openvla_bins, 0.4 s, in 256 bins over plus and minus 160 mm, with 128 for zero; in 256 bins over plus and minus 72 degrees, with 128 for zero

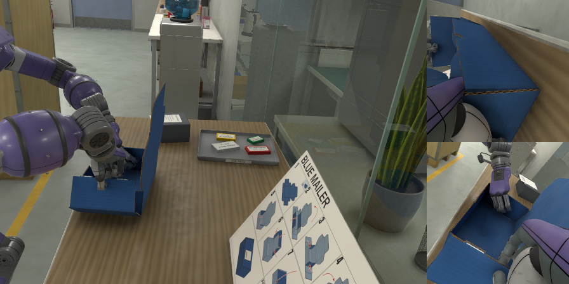R -261 111 948, -7 92 38, 11 -37 92, 0, tips 17 39 105, 19 54 107, 6 44 65, -10 42 58. L -263 69 1244, 64 65 40, -6 -49 87, 6, tips 13 -36 123, 21 -57 124, 5 -57 124, -13 -57 121. Base. Camera 636, 8 -90 -42

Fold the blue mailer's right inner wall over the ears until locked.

130 102 162 115 127 129 0 128 130 127 128 126 127 128 129 126 128 129 127 128 128 128 128 128 128 0 128 128 128 128 128 128 128 128 128 128 128 128 128 128 128
